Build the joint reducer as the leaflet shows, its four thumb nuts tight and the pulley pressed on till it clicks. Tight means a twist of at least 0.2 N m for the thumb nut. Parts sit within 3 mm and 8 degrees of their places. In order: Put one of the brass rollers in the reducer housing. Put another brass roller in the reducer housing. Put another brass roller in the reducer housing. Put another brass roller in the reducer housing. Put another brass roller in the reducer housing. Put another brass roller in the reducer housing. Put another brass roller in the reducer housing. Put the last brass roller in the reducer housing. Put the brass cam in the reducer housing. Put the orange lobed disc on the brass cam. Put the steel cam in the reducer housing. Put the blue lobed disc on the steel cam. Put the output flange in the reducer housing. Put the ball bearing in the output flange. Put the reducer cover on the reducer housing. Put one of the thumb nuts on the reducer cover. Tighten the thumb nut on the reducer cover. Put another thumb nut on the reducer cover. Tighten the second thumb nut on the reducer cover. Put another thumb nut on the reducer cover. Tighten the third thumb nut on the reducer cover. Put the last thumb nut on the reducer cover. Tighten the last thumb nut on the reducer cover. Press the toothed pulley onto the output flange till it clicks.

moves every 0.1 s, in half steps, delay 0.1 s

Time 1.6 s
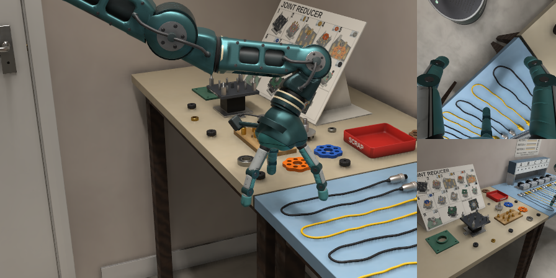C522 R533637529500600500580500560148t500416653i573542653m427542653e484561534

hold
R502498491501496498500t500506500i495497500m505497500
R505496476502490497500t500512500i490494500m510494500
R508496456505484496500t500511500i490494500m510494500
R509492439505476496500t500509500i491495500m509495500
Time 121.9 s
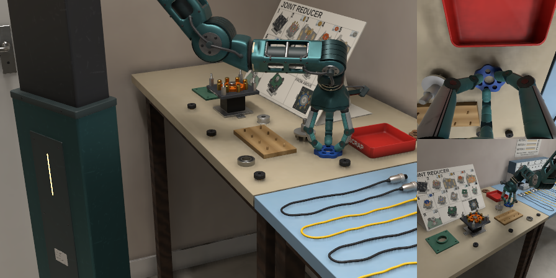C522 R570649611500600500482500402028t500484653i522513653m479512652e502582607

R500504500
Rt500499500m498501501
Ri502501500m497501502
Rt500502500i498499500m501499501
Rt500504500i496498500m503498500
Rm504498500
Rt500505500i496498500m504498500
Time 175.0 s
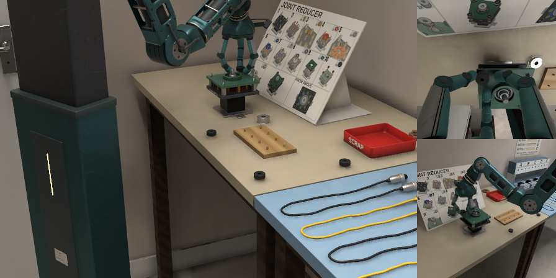C522 R518626701500600500485500401037t500471653i522513652m478513652e473594639

R523500500t500505498
R519500517t500506498
R507500523
R493500520t500500501
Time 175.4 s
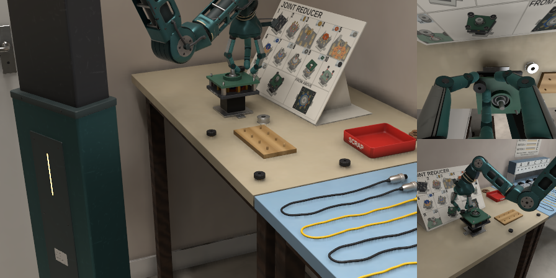C522 R524626701500600500484500401035t500475652i522513653m478513652e477592641

R490500523t500498501m501499500
R495500526
R503498525m503498500
R506498522
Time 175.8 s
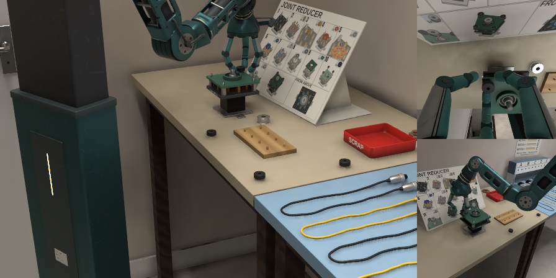C522 R522626706500600500484500401038t500474653i522513653m474515653e477591643

R487500518m506497499
R467500510m507496498
R472500494m503498499
R489500479m499500500
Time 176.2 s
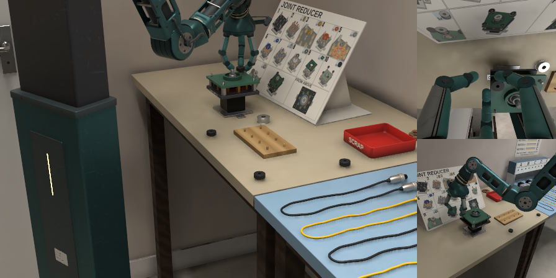C522 R519626709500600500484500401035t500474653i523513653m478513653e476591645

R488502473
R481502475
R475502483i496497498
R472500494i495497498
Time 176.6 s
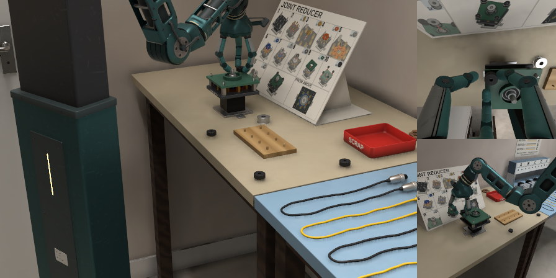C522 R517626704501600500484500401038t500474653i526515654m478513653e473593642

R478500496i494496498
R490502493
R521500496i493496498
R544500501i494497498
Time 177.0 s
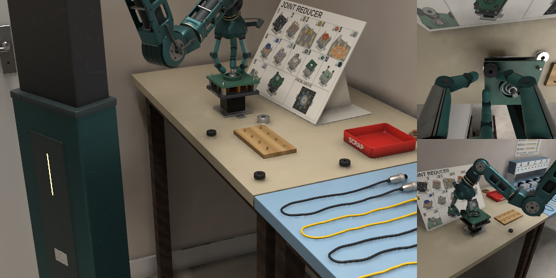C522 R514626703500600500484500401036t500474653i523513652m478513653e471594639

R538500503
hold
R502500501i502501501
Ri504502501
